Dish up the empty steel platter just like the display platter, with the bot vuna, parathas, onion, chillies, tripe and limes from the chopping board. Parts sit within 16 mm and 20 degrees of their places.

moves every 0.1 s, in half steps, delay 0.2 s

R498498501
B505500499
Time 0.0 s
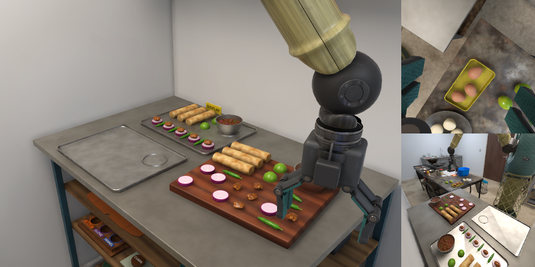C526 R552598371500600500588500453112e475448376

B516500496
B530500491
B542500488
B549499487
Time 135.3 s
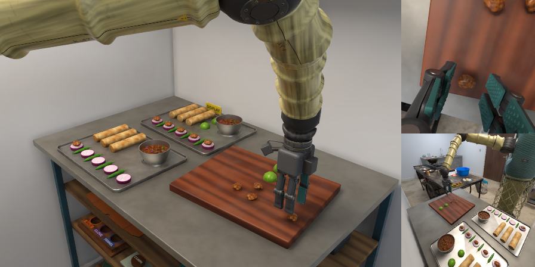C526 R560640444500600500568500573045e519505361

hold
hold
hold
hold
hold
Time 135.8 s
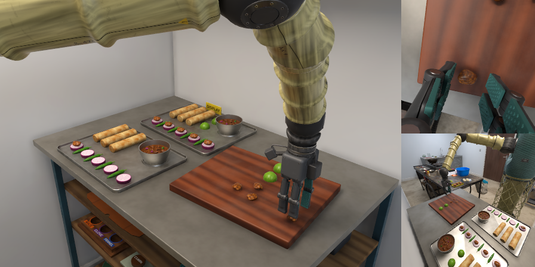C526 R562641443500600500568500573045e520506361

R496498501
hold
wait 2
R498510501
R499520498
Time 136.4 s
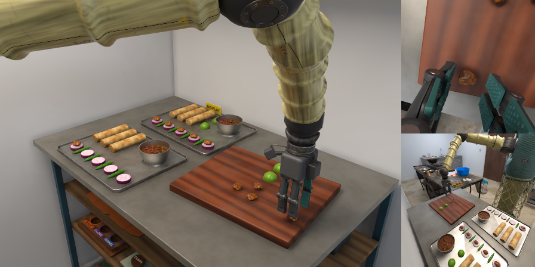C526 R561641443500600500568500573045e520506361

R499528498
R498528501
R498522501
R497514499
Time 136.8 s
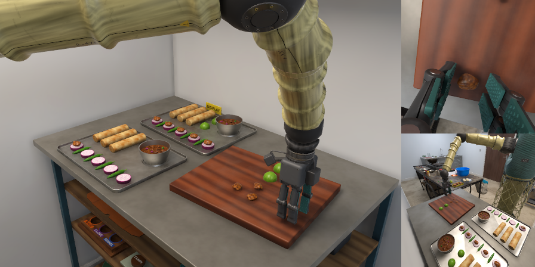C526 R561646443500600500568500573045e520508363

Re501508497
R500500500
hold
R498498501500500500479
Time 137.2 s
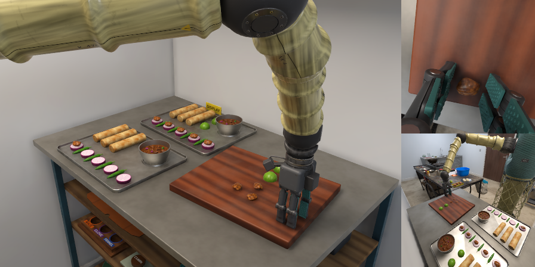C526 R561649443500600500568500573045e520509365

hold
R498498501
hold
R498496501
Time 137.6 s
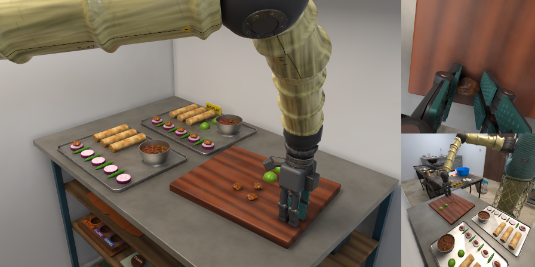C526 R561649443500600500568500573025e520510365

R496480501
R493462504
R473450515
R450450527e494468494
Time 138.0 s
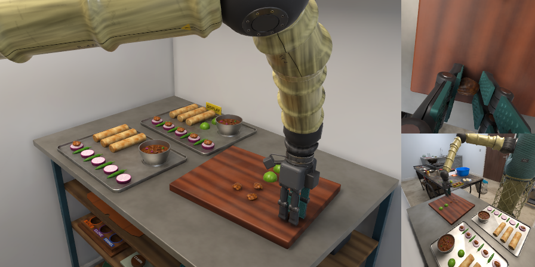C526 R561647443500600500568500573025e520509364

R430462543e495470510
R414476552e496472531
R407488557500502500500e496474544
R405494555e496476550
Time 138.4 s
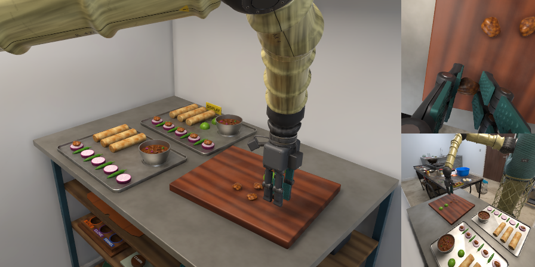C526 R550638450500600500568500573025e519502363

R407496555e495478559
R409498554499502503500e494480563
R409502554e493484566
R409500554e490482569
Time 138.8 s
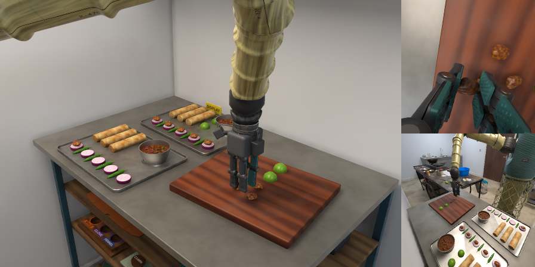C526 R529636463501600500569499572025e518496375

R409498554e486482570
R407498555502502499500e483486575
R406498553e481486576
R409498554501502502500e478486577
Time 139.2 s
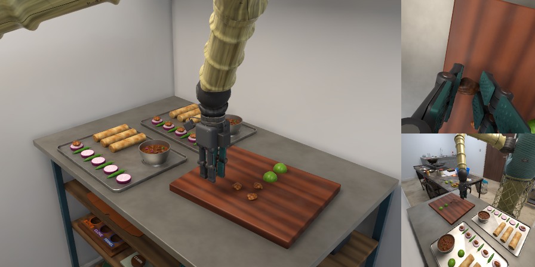C526 R509637475500600500570500572025e515492391

R409500554e474490580
R409500554e472492579
R407498555500502500500e470492580
R409498554e467496579
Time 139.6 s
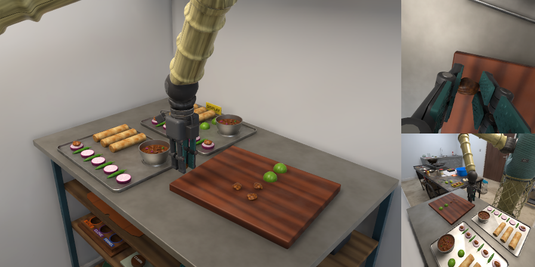C526 R489637487500600500571500571025e510489409

R409498554e463496578
R409498554e460498577
R409498556e458500575
R409500554501502502500e454502577
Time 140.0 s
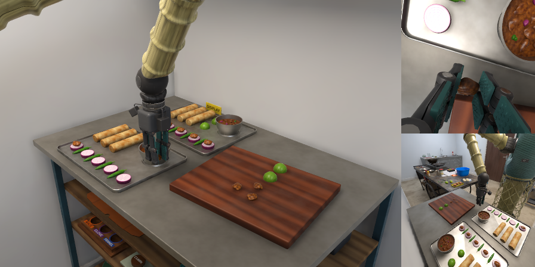C526 R468637499500600499571500570025e503487427

R409500554e453504573
R409498556502502499500e450504572
R409500554e448508570
R409500554e447508567
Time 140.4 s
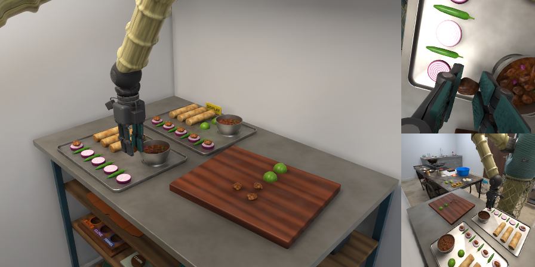C526 R448637511500600500572500569025e492487444

R409500554500502500500e444510565
R409500554e441512564
R409506554e441516562
R412512553e441522558
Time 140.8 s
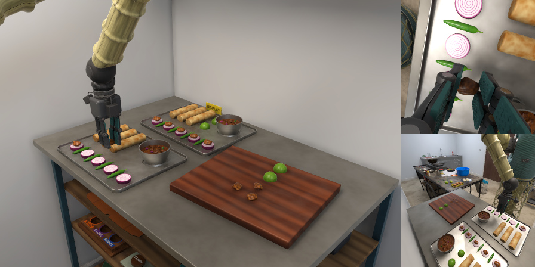C526 R428637524501600499573500568025e480489460

R420522546501502502500e445530555
R434534537e451536548
R460538526e467534534
R482536510e482530521
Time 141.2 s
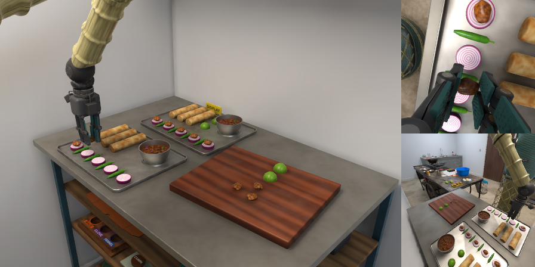C526 R409640534500600499574500568025e467494473

R495520504e492514509
Re499506503
hold
hold
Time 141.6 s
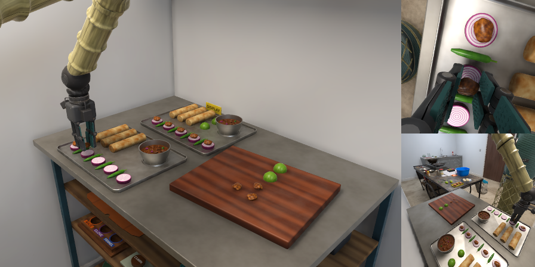C526 R405647537500600499574501568025e462500479

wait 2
R502500499
hold
R501500497
hold
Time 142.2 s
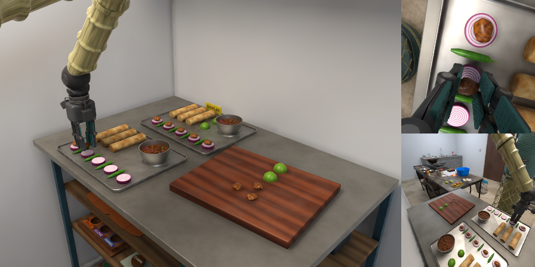C526 R405647537500600500574500568025e462500479

hold
hold
R498514501
R498526501
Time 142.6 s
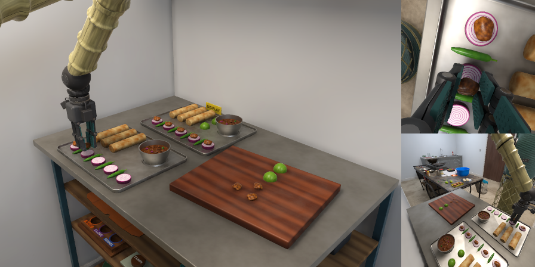C526 R406647537500600500574500568025e462500478

R498526501
R498518501502500499511
hold
R500502500
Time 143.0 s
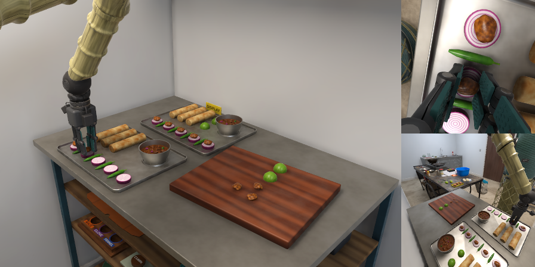C526 R405651537500600500574500568025e461503480

hold
R500498500
R500480500e508492493
R503460497500500500508e514476485
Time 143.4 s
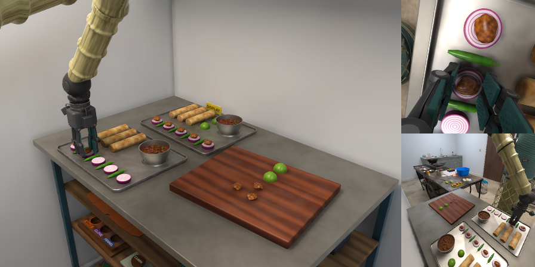C526 R405652537500600500574500568036e460503480

R519446487e525460473
R539442478e537454460
R564452466e550458449
R586470454498498501500e564468438
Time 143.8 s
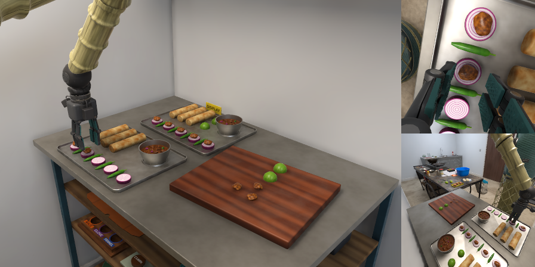C526 R408643535500600501574499568044e464498477

R595484449e567480435
R597494448e566486433
R595498449500498500500e560490435
R595500449e558492434
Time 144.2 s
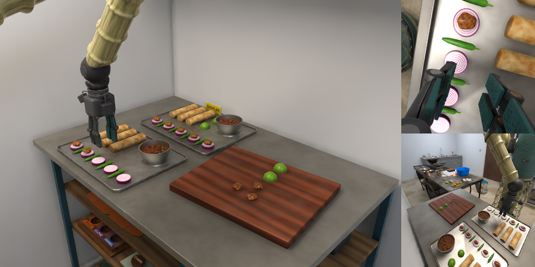C526 R427637525500600500573500568044e476491464

R595500449e555496433
R594500447e554496429
R595500449499498498500e552498428
R595500449e547500427
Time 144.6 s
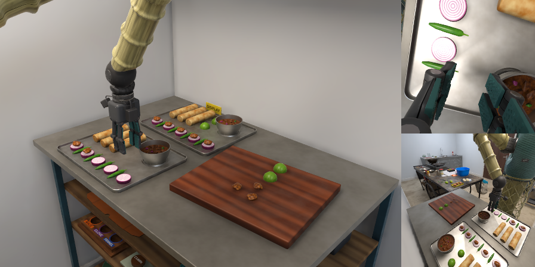C526 R448637514499600501572500569044e490489449

R595500449e545502426
R595498449498498501500e543502422
R597498448e541504421
R595500449499498498500e537506422
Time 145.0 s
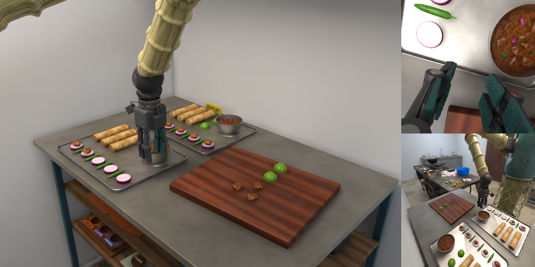C526 R470637502500600500571500570044e501489432

R595502449e533508423
R595500449e531510422
R595498449500498500500e527510423
R593498450e524514427
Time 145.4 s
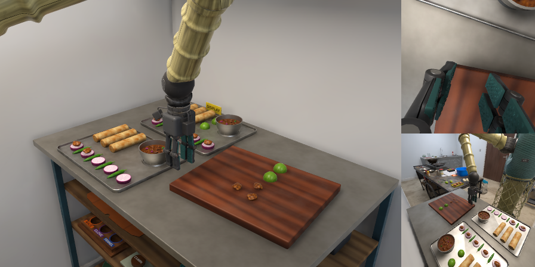C526 R491637491500600500571500571044e509490414

R595500449e522516427
R595500449499498498500e519518430
R593500452e516518434
R593502450e513520439
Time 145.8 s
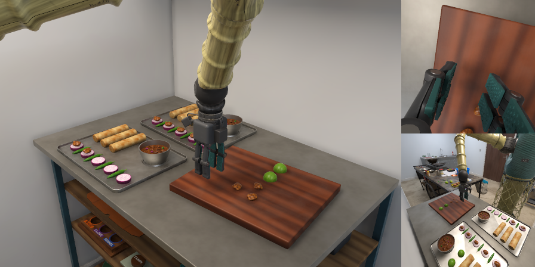C526 R512637479500600500570500572044e515493396

R586506454e511522446
R573512460499498498500
R552518472
R532520483
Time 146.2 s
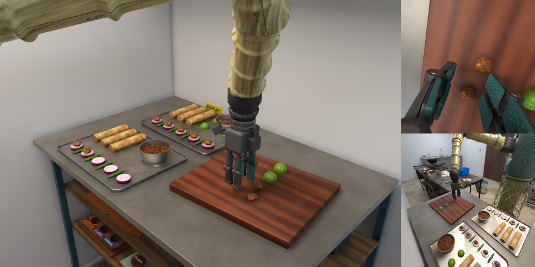C526 R532638469500600500569500572044e518498382

R515512493
hold
R498498501500500500500
hold
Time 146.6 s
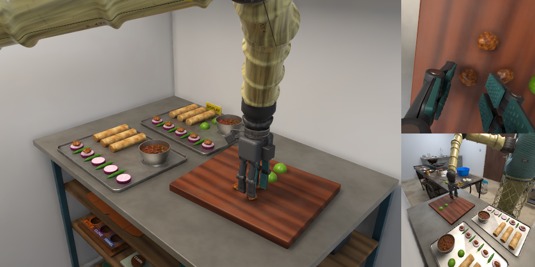C526 R539642465500600500569500573044e519502379

hold
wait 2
R496498501
R494498502
R496498501
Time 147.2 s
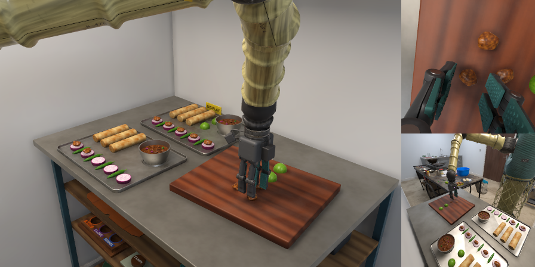C526 R539642465500600500569500573044e519502379

hold
hold
R500518500
R502536499
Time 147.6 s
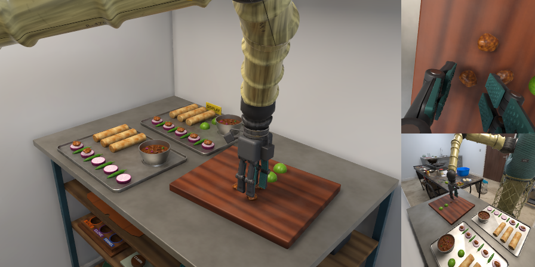C526 R538641465500600500569500573044e519501379

R502538499
R500526500e503520509
R498510501
R497502499
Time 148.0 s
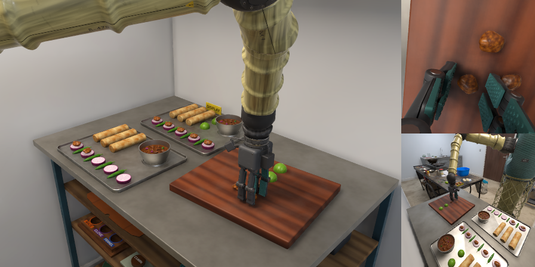C526 R539648465500600500569500573044e519504382

hold
R498498501500500500479
hold
hold
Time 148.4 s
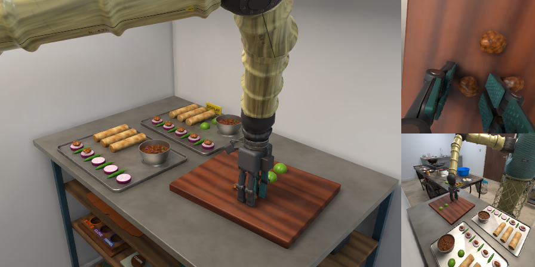C526 R539649465500600500569500573043e520506383

hold
R498496501
R498480501
R492462503
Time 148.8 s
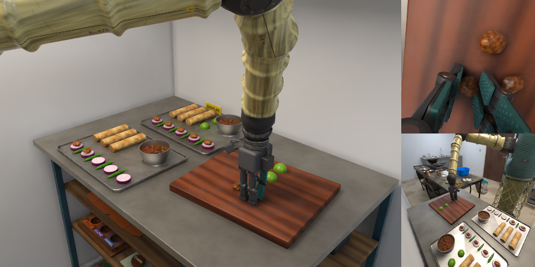C526 R539649465500600500569500573025e520506382

R472452511
R451452523
R427462535e491468522
R412476545e489472537
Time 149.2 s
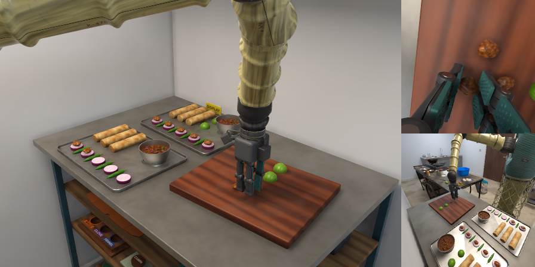C526 R535641467500600500569500573025e519501381

R404488547e487476555
R404494547e485476562
R403498545e484480565
R403500545e481484570
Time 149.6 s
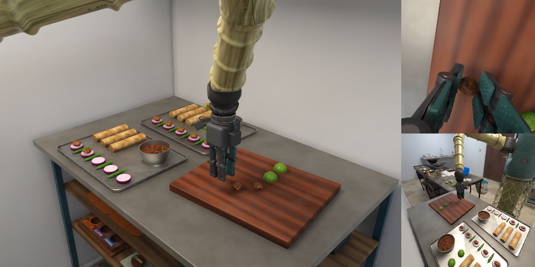C526 R516637476500600500569500573025e516495389

R403500545e478486573
R402498548e476486572
R404498547e474490572
R403500545500502500500e471492575
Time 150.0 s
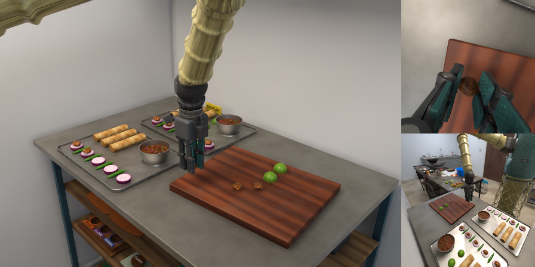C526 R495637487500600500569500573025e512490405

R403498545e467492577
R403498545e464494575
R404498547e462496574
R404500547e458498575
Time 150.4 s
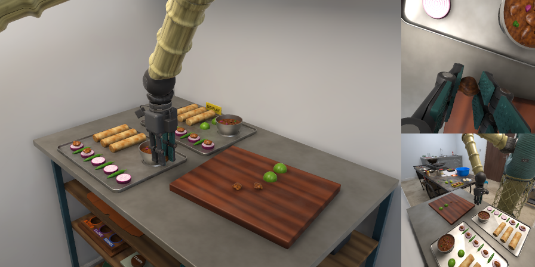C526 R473637497501600500569500572025e505488422

R403500545e454498575
R405500545e452500571
R404498547e452504569
R406500547e451506567
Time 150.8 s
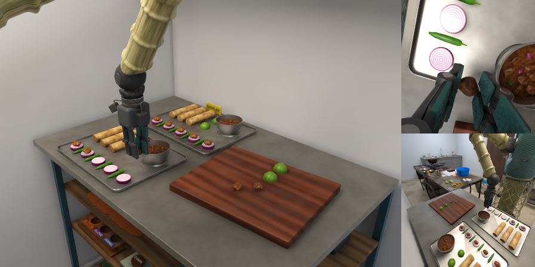C526 R452637507501600500569500572025e496487440

R405506545e445508569
R407512544e445514567
R419522540e446524565
R432534531e455530555
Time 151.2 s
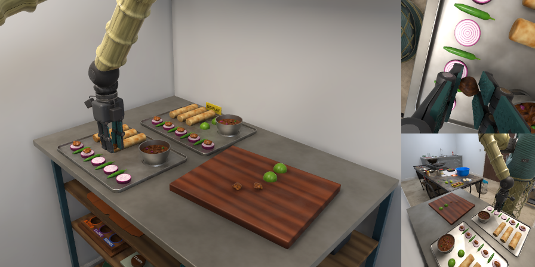C526 R431638517500600500569500572025e484489456

R458538520e469534540
R480536509e483530525
R495520504
hold
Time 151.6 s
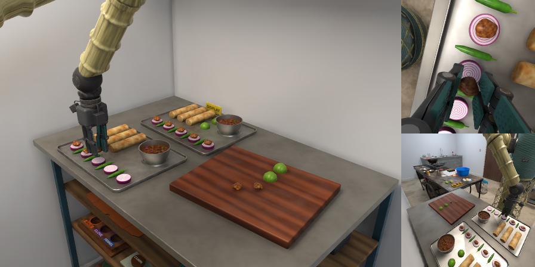C526 R418645523500600499569500572025e474495468

R500500500
hold
hold
hold
R501500497
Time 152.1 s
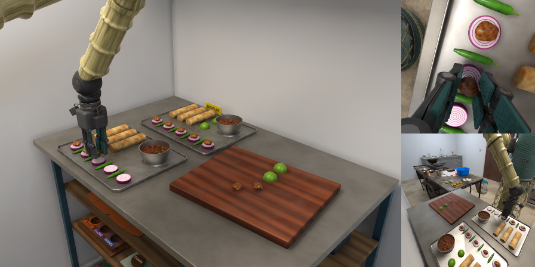C526 R418647524500600500569500572025e473497469

R501500497
hold
hold
R500512500
R500526500
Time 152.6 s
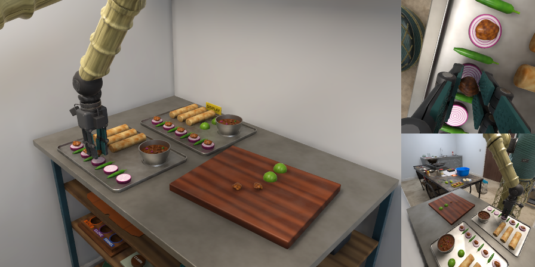C526 R418647524500600500569500572025e473497469

R498526501
R499516503500502500512
R500508500
hold
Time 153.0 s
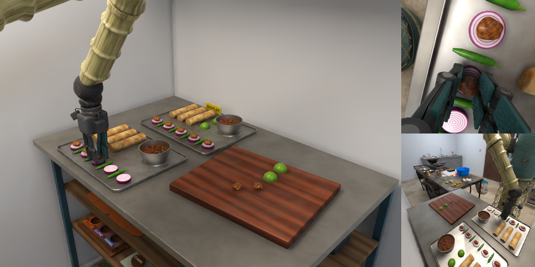C526 R418651524500600500569500572025e472499471

hold
R498496501
R498480501e508490491
R502462499500500500508
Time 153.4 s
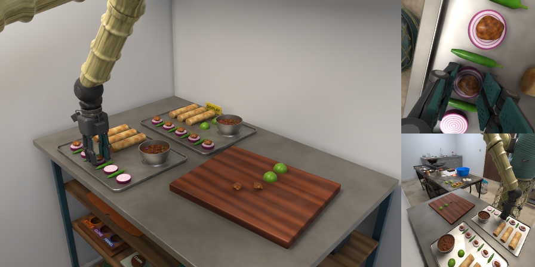C526 R418652524500600500570500572037e472500471

R519448494
R539442485
R566454476e550466441
R587470469e561480431
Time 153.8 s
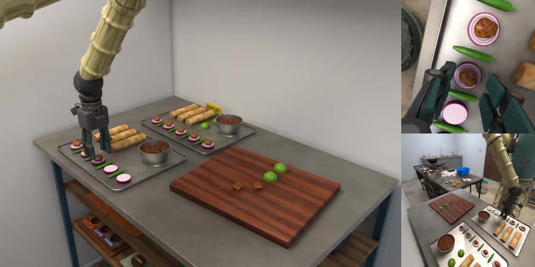C526 R420645523500600500570500571045e474495468

R596484465e562488428
R599492467500498500500e555494433
R598498465e552498434
R598500465e551502432
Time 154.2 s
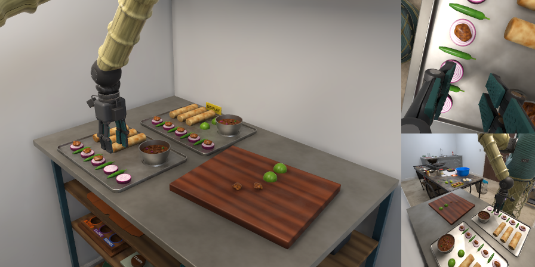C526 R437637517500600500570500572045e486489453

R600500464e548504431
R600500464e546506430
R598500465e542506431
R596500465e538506432
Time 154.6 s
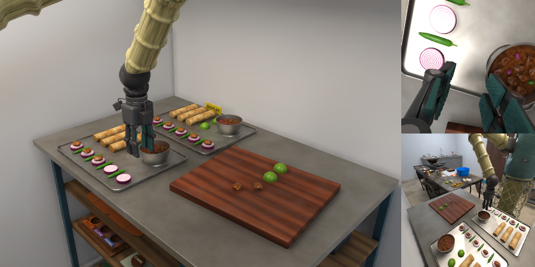C526 R459637509500600500569500572045e498490438

R596500465e535508433
R598500465e532510432
R598498465e530512433
R598498465e527514436
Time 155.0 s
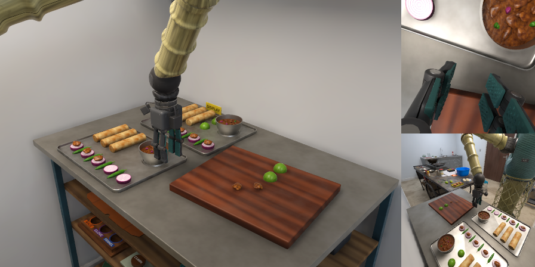C526 R481637501500600500569500572045e506492422

R598500465e524514439
R598500465e522514440
R598498465e521518442
R598500465e518522447
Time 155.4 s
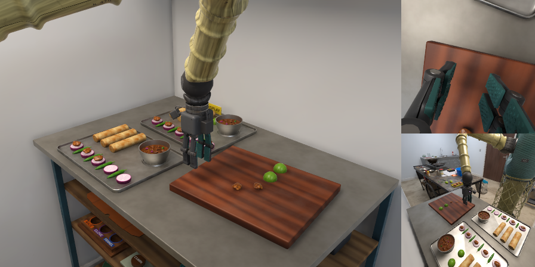C526 R504637493500600500569500572045e513495407

R598502465e516524453
R596502465499498498500
R587506469
R575510472
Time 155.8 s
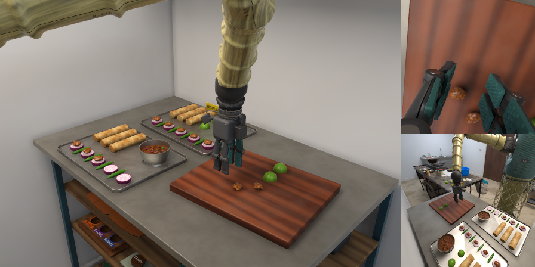C526 R526637485500600500569500572045e517500395

R555516481
R534520488e506524492
R513514496e503516497
R501504497
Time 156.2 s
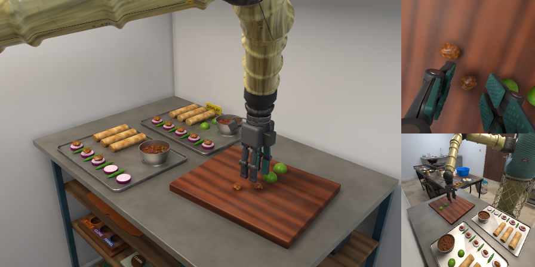C526 R543640479500600500568500573045e519504390

hold
hold
hold
hold
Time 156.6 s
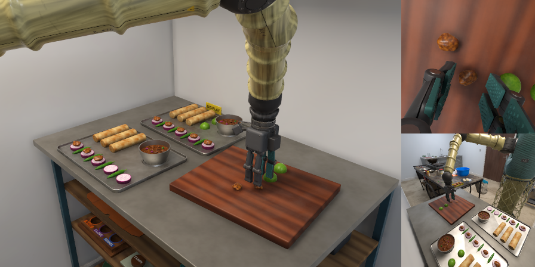C526 R545641478500600500569500573045e519506389

hold
hold
R496498501
hold
hold
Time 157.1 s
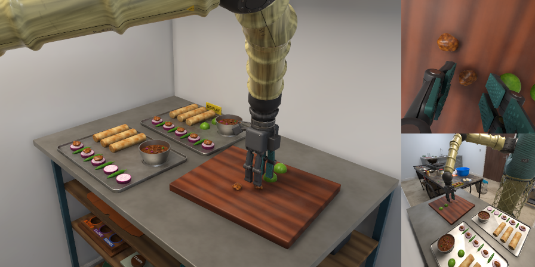C526 R545641478500600500569500573045e519506389

hold
R500510500
R500520500
R500528500
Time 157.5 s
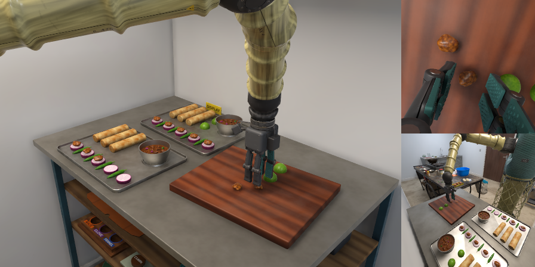C526 R544642478500600500569500573045e519506390

R500528500
R498522501
R498514501
hold
